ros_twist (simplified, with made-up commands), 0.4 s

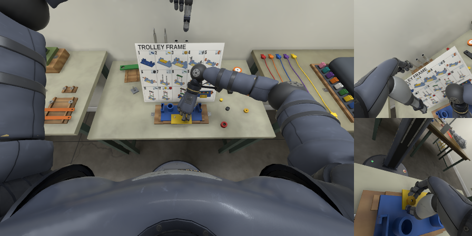R 417 -59 45, 0 1 -100, -90 44 0, 21, tips 16 29 125, 24 65 125, 6 66 125, -10 40 66, -21 39 59. L 557 -26 424, 0 0 -100, -100 0 0, 96, tips 15 12 123, 21 -106 124, 4 -106 125, -13 -107 122, -28 -104 102. Base. Head 0 63. Camera 114 1 613, 45 0 -89, 0 -100 0

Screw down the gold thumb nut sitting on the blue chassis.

right_twist: {linear: {x: 0.000, y: -0.002, z: -0.002}, angular: {x: -0.02, y: 0.01, z: -1.57}}
right_gripper: {position: 0.003}
right_thumb: {thumb_x: 0.003, thumb_y: 0.037, thumb_z: -0.014}
right_index: {index_x: -0.004, index_y: -0.021, index_z: -0.006}
right_middle: {middle_x: -0.001, middle_y: -0.021, middle_z: -0.008}
right_ring: {ring_x: 0.000, ring_y: 0.000, ring_z: -0.006}
right_little: {little_x: 0.002, little_y: 0.003, little_z: -0.008}
left_twist: {linear: {x: 0.000, y: 0.000, z: 0.000}, angular: {x: 0.00, y: 0.00, z: 0.00}}
left_gripper: {position: 0.096}
left_thumb: {thumb_x: 0.000, thumb_y: 0.000, thumb_z: 0.000}
left_index: {index_x: 0.000, index_y: 0.000, index_z: 0.000}
left_middle: {middle_x: 0.000, middle_y: 0.000, middle_z: 0.000}
left_ring: {ring_x: 0.000, ring_y: 0.000, ring_z: 0.000}
left_little: {little_x: 0.000, little_y: 0.000, little_z: 0.000}
cmd_vel: {linear: {x: 0.000, y: 0.000}, angular: {z: 0.000}}
head: {pan: 0.00, tilt: 0.00}
